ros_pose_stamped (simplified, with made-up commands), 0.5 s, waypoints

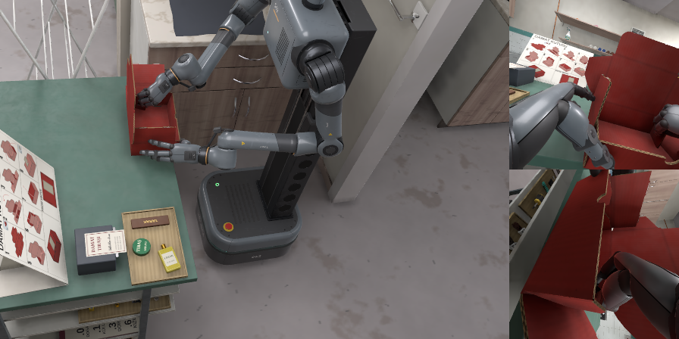R 539 -95 47, 67 -29 -68, 49 87 11, 0, tips 9 39 122, 24 49 124, 6 45 63, -14 43 57. L 484 119 70, 44 -76 -48, -90 -33 -29, 96, tips 15 16 120, 29 -104 124, 6 -153 101, -18 -107 121. Base. Camera 783 1263 1580, -31 -52 -79, -95 25 20
right_pose: {position: {x: 0.5386, y: -0.0948, z: 0.0471}, orientation: {x: 0.252, y: 0.881, z: -0.053, w: 0.398}}
right_gripper: {position: 0.0000}
right_thumb: {thumb_x: 0.0090, thumb_y: 0.0385, thumb_z: 0.1217}
right_index: {index_x: 0.0237, index_y: 0.0494, index_z: 0.1240}
right_middle: {middle_x: 0.0056, middle_y: 0.0449, middle_z: 0.0634}
right_ring: {ring_x: -0.0136, ring_y: 0.0428, ring_z: 0.0568}
left_pose: {position: {x: 0.4844, y: 0.1186, z: 0.0704}, orientation: {x: 0.662, y: -0.549, z: 0.479, w: 0.176}}
left_gripper: {position: 0.0960}
left_thumb: {thumb_x: 0.0155, thumb_y: 0.0162, thumb_z: 0.1202}
left_index: {index_x: 0.0288, index_y: -0.1037, index_z: 0.1239}
left_middle: {middle_x: 0.0056, middle_y: -0.1527, middle_z: 0.1013}
left_ring: {ring_x: -0.0180, ring_y: -0.1067, ring_z: 0.1211}
base: {forward: 0.0000, left: 0.0000, turn_left: 0.000}

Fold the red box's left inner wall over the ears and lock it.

right_pose: {position: {x: 0.5357, y: -0.0982, z: 0.0251}, orientation: {x: 0.249, y: 0.886, z: -0.060, w: 0.387}}
right_thumb: {thumb_x: 0.0205, thumb_y: 0.0654, thumb_z: 0.1103}
right_index: {index_x: 0.0218, index_y: 0.0233, index_z: 0.1083}
right_middle: {middle_x: 0.0056, middle_y: 0.0450, middle_z: 0.0635}
right_ring: {ring_x: -0.0134, ring_y: 0.0420, ring_z: 0.0567}
left_pose: {position: {x: 0.4879, y: 0.1156, z: 0.0692}, orientation: {x: 0.659, y: -0.551, z: 0.479, w: 0.180}}
left_thumb: {thumb_x: 0.0166, thumb_y: 0.0145, thumb_z: 0.1209}
left_index: {index_x: 0.0291, index_y: -0.1038, index_z: 0.1242}
left_ring: {ring_x: -0.0183, ring_y: -0.1067, ring_z: 0.1211}
